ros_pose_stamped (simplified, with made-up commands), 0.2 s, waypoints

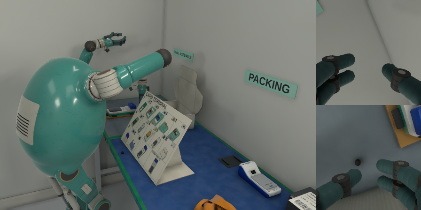R 480 -11 90, 1 0 -100, 71 70 1, 18, tips 0 -17 144, 12 18 146, -12 18 146. L 568 279 491, 95 -19 23, 7 89 46, 33, tips 0 26 146, 12 -24 147, -12 -25 147. Base. Camera -563 -1059 659, 70 62 -35, 67 -74 4
right_pose: {position: {x: 0.4805, y: -0.0110, z: 0.0899}, orientation: {x: 0.387, y: 0.922, z: 0.002, w: 0.005}}
right_gripper: {position: 0.0178}
right_thumb: {thumb_x: 0.0000, thumb_y: -0.0170, thumb_z: 0.1438}
right_index: {index_x: 0.0115, index_y: 0.0178, index_z: 0.1456}
right_middle: {middle_x: -0.0115, middle_y: 0.0180, middle_z: 0.1456}
left_pose: {position: {x: 0.5681, y: 0.2790, z: 0.4912}, orientation: {x: 0.210, y: 0.585, z: 0.113, w: 0.775}}
left_gripper: {position: 0.0330}
left_thumb: {thumb_x: 0.0000, thumb_y: 0.0255, thumb_z: 0.1458}
left_index: {index_x: 0.0115, index_y: -0.0244, index_z: 0.1467}
left_middle: {middle_x: -0.0115, middle_y: -0.0247, middle_z: 0.1467}
base: {forward: 0.0000, left: 0.0000, turn_left: 0.000}

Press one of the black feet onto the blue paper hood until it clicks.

right_pose: {position: {x: 0.4753, y: -0.0347, z: 0.0652}, orientation: {x: 0.437, y: 0.900, z: 0.001, w: 0.000}}
right_gripper: {position: 0.0125}
right_thumb: {thumb_x: 0.0000, thumb_y: -0.0106, thumb_z: 0.1418}
right_index: {index_x: 0.0115, index_y: 0.0125, index_z: 0.1441}
right_middle: {middle_x: -0.0115, middle_y: 0.0127, middle_z: 0.1441}
left_pose: {position: {x: 0.5680, y: 0.2793, z: 0.4914}, orientation: {x: 0.209, y: 0.585, z: 0.114, w: 0.775}}
left_gripper: {position: 0.0329}
left_thumb: {thumb_x: 0.0000, thumb_y: 0.0252, thumb_z: 0.1458}
left_middle: {middle_x: -0.0115, middle_y: -0.0243, middle_z: 0.1467}
base: {forward: 0.0001, left: 0.0001, turn_left: 0.000}
